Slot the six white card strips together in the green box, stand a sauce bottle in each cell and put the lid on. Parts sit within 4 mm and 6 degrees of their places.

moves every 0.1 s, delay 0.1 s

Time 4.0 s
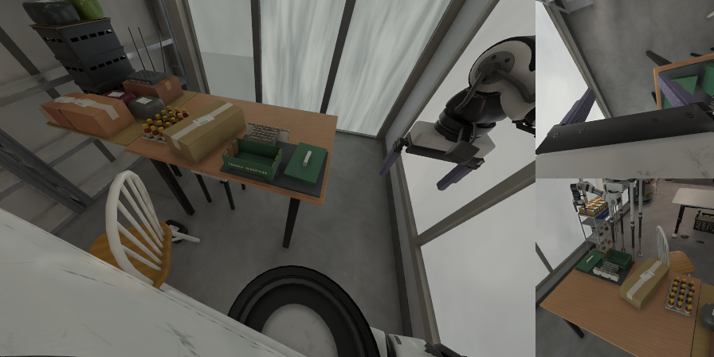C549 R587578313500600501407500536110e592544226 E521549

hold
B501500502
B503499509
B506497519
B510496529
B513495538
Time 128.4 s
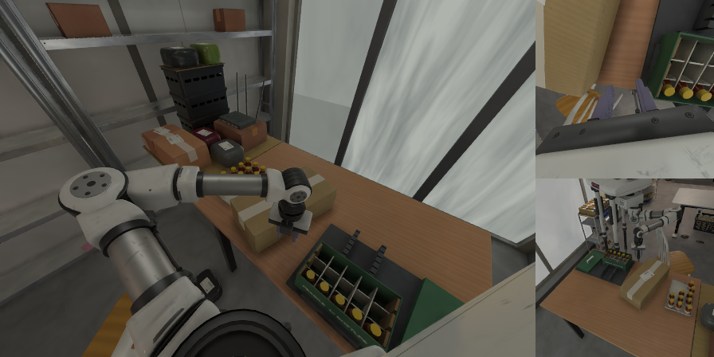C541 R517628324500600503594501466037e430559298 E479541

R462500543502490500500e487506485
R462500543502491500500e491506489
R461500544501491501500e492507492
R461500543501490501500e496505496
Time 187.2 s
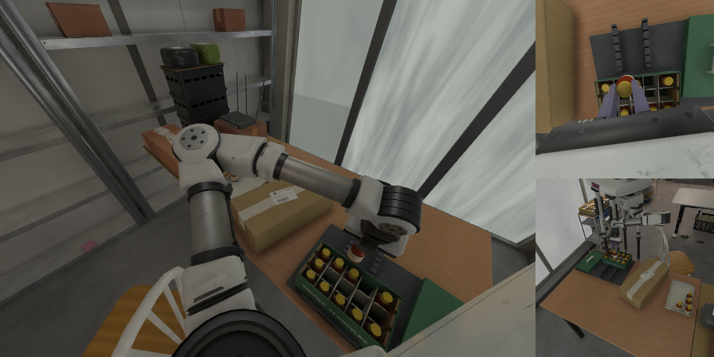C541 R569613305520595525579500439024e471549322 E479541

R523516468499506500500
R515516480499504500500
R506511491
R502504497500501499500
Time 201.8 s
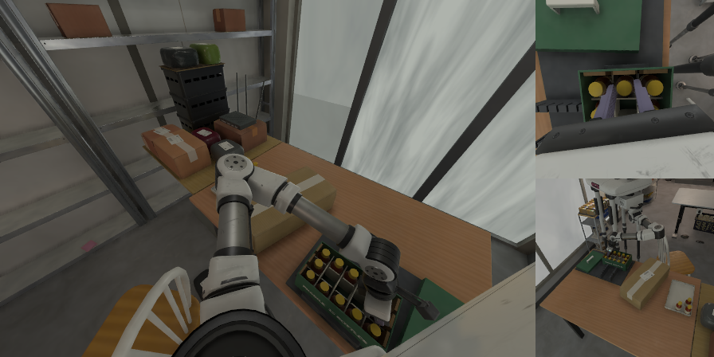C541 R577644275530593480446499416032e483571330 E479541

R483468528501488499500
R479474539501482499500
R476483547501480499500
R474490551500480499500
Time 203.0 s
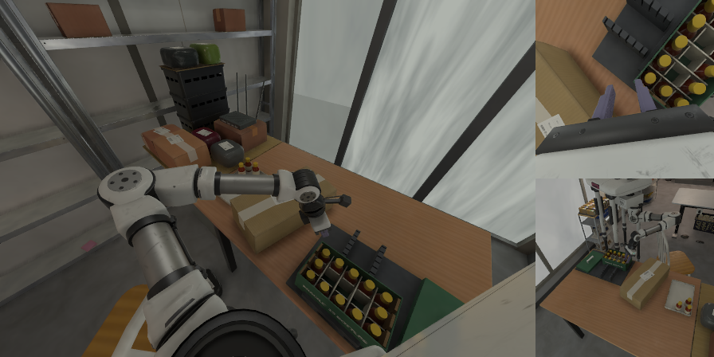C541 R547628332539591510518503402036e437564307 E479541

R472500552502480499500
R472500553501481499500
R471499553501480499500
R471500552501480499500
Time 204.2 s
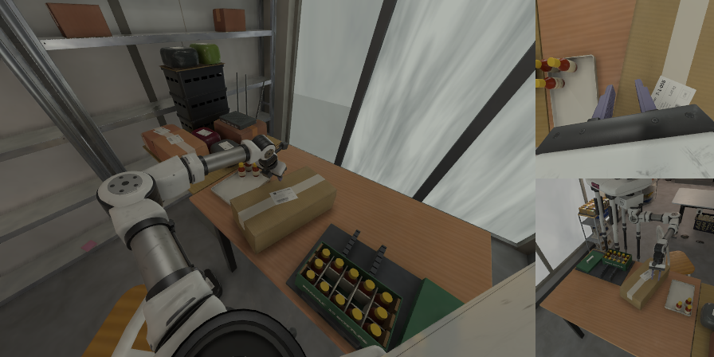C541 R511628396522589541586503449036e436566306 E479541

R471501551501480499500
R471503552501480499500
R471505552502481499500
R471509550502481499500
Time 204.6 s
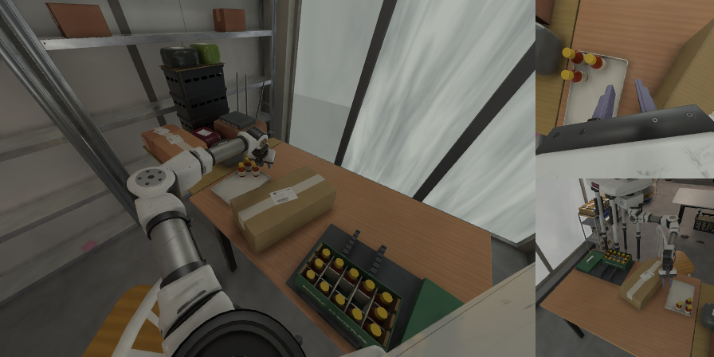C541 R498629418511588546597501475036e443568313 E479541

R472514548501481499500
R477518539501483499500
R486520526501487500500
R493516513502492500500
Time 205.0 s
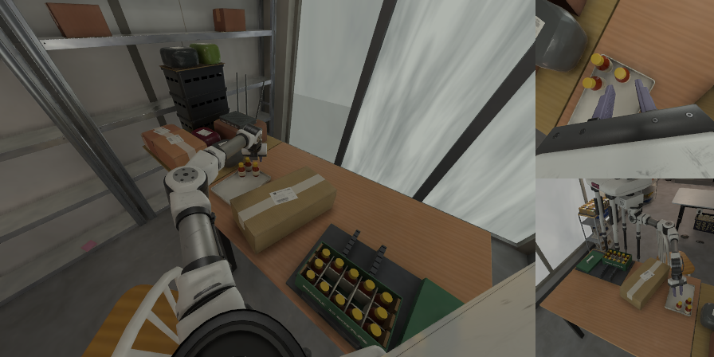C541 R487635435500587548600500500036e456574321 E479541

R498508505501496500500
hold
hold
hold
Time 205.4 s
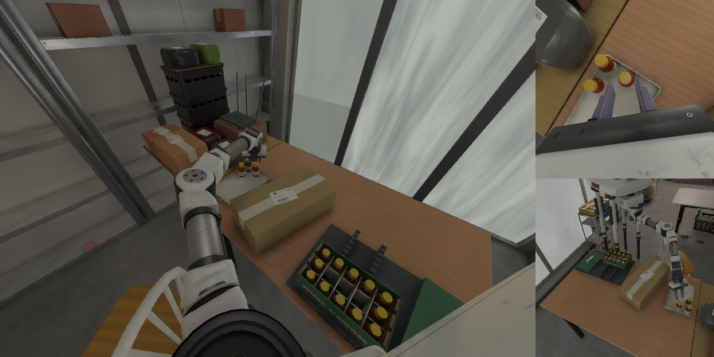C541 R486638437497587549600500506036e460577323 E479541

R501500500
hold
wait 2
R500511506
R499522512
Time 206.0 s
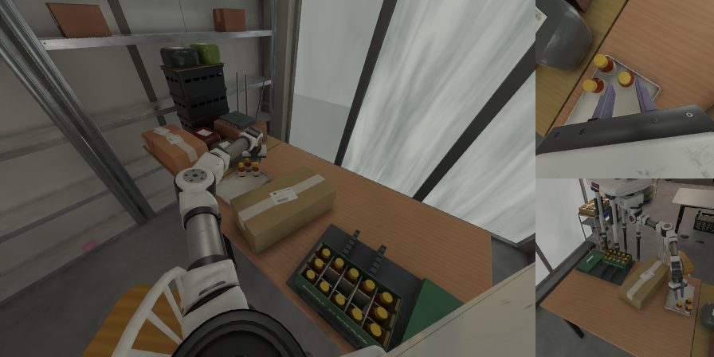C541 R486638438497587549600500505036e460577323 E479541

R499528514
R499522512500500500485
R500513507
R500505503
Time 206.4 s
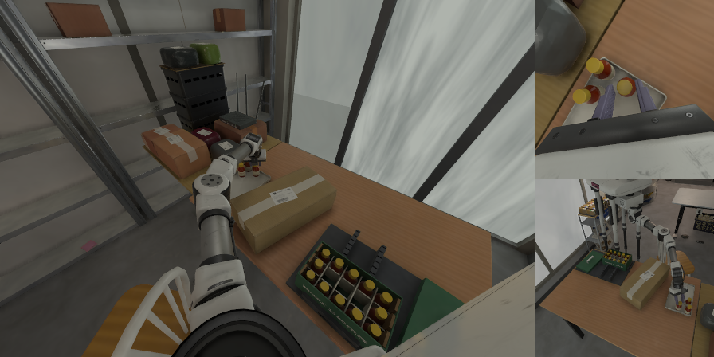C541 R486648443498587549600500505036e468583326 E479541

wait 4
R500500500500500500496
hold
hold
R500478500
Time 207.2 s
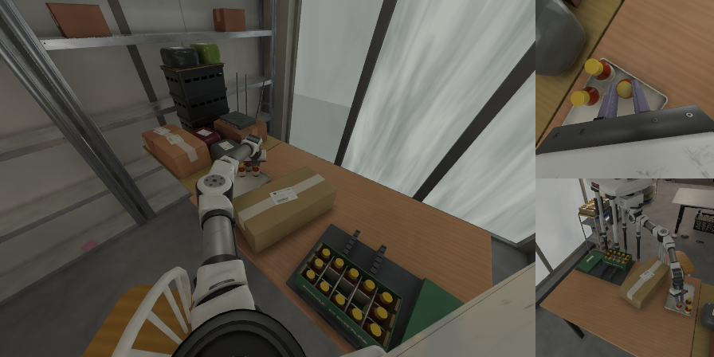C541 R486648443498587549600500505024e469585327 E479541

R500456500500501500500
R502444496500508500500
R507448490500515500500
R511454481500519500500
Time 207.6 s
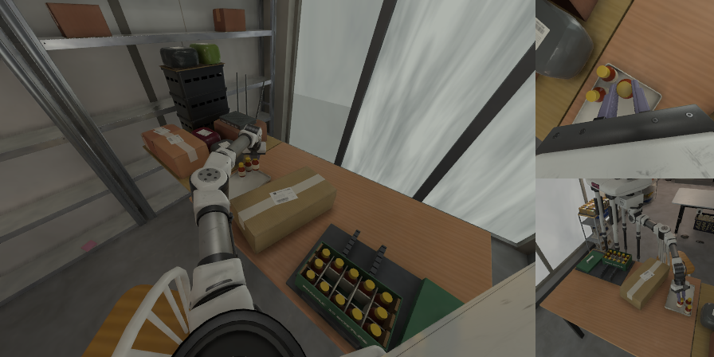C541 R486634442500587549600500501024e466577326 E479541

R515459472500520500500
R518467463500520500500
R521475458500520500500
R523483455500520499500
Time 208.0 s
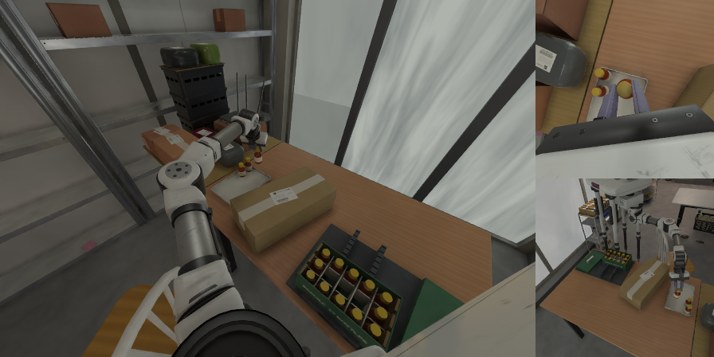C541 R492617432512587548597500474024e453569319 E479541

R524488452499520500500
R524492451499520500500
R525495450499520500500
R524499450499520499500
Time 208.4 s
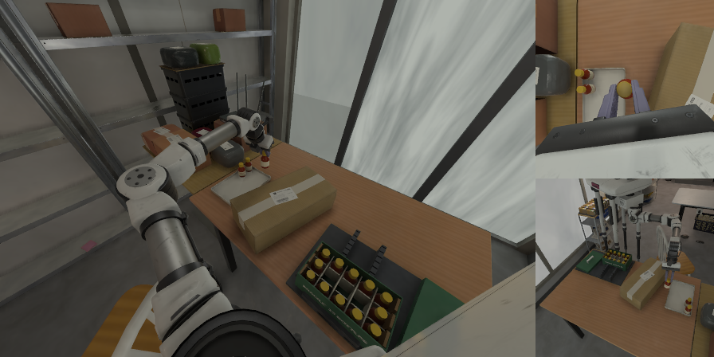C541 R502611413525587543586501448024e441565310 E479541

R524500450499520499500
R524501450499520499500
R525500450500520500500
R524501450500520500500
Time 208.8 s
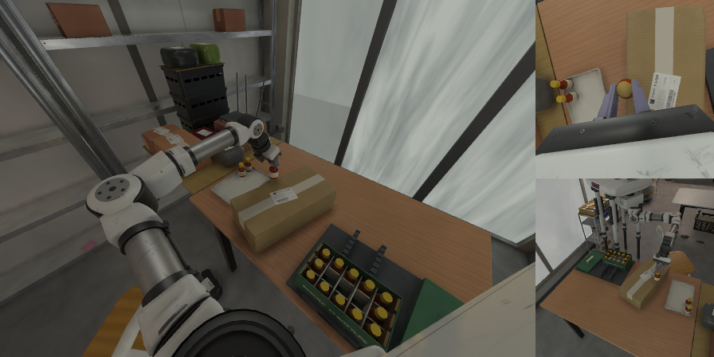C541 R511611392536587533568500426024e433567303 E479541

R524501449499520500500
R524501449499520499500
R523500449499520499500
R523500450499520500500
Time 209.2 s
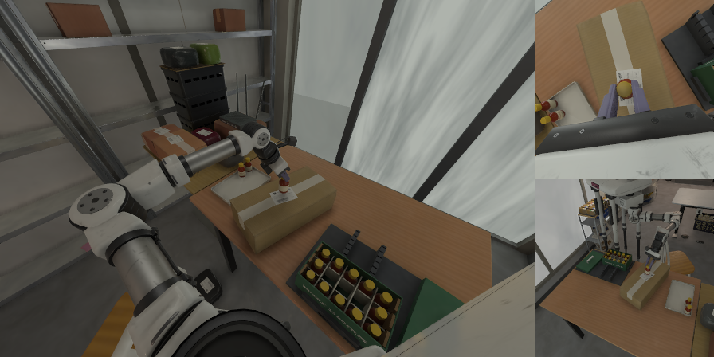C541 R521611372544587522545500411024e428569299 E479541

R523501450499520500500
R523501449499520500500
R523501449500520500500
R522501449500520500500
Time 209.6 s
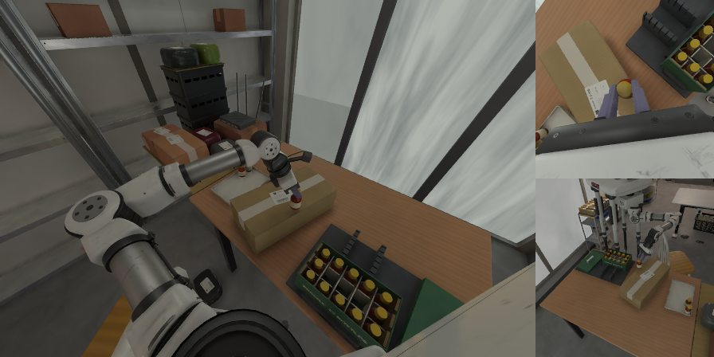C541 R530611351548587509518500402024e427571297 E479541

R522502450499520499500
R522503450499520499500
R522504450499520500500
R521504450500520500500
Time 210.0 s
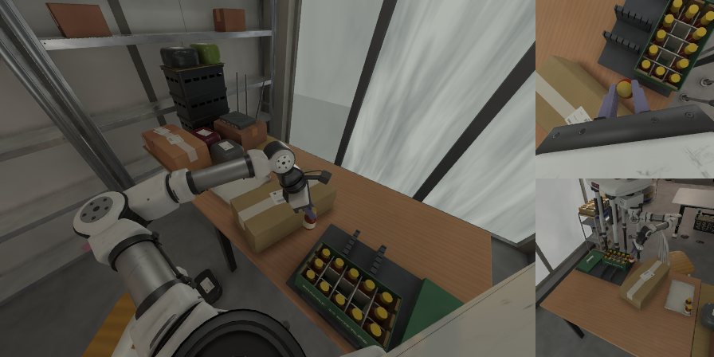C541 R540612330549587494489500401024e428573299 E479541

R520506451500520500500
R520509451500520500500
R519513454499519500500
R514515465499515500500
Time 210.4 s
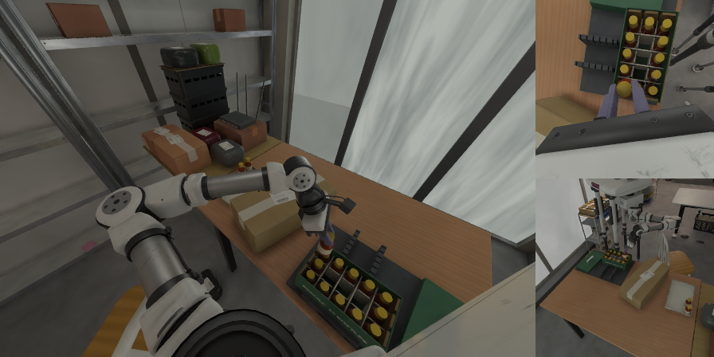C541 R548614309545587481461500408024e434575305 E479541

R508516478499511500500
R504510490500506500500
hold
R500500500
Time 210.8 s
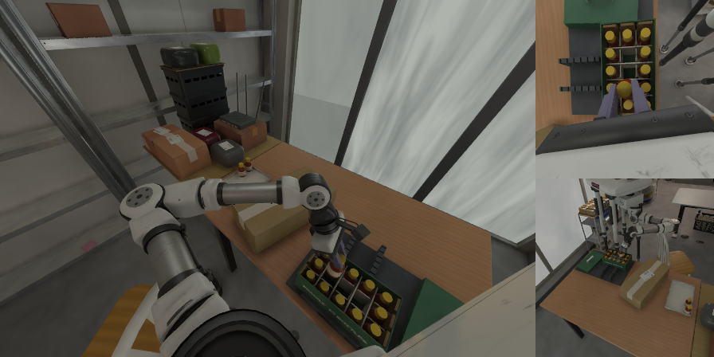C541 R553620299541587473446499416024e439578310 E479541

hold
hold
hold
R500503501500500499500
R500507501
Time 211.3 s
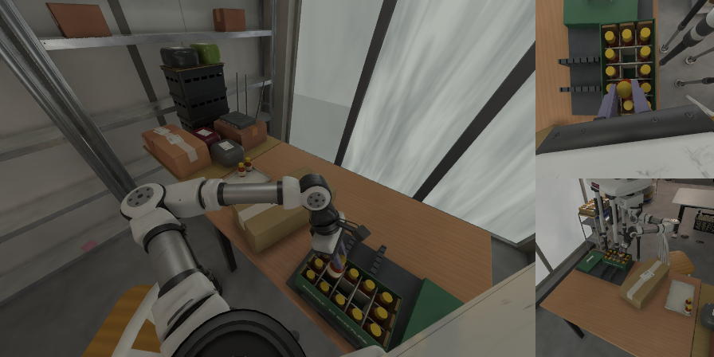C541 R553620299541587473446499416024e439578310 E479541

R500511501499500499500
R500514500
R500520500
R500526500
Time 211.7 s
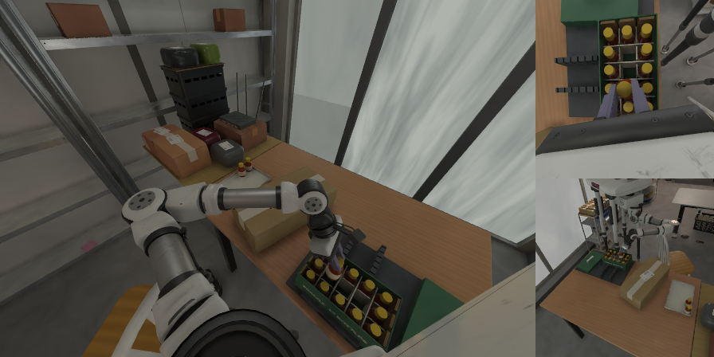C541 R553626299542586472446499416024e438581309 E479541

R500530500
R500532501
R500531500
R500528500
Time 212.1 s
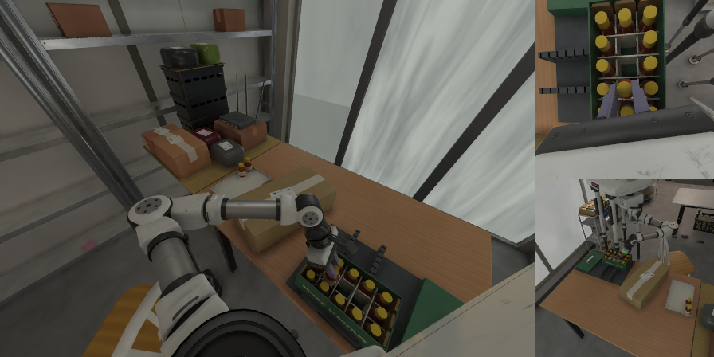C541 R553638299542586472446499416024e438587309 E479541

R500519500
R500510500
hold
hold
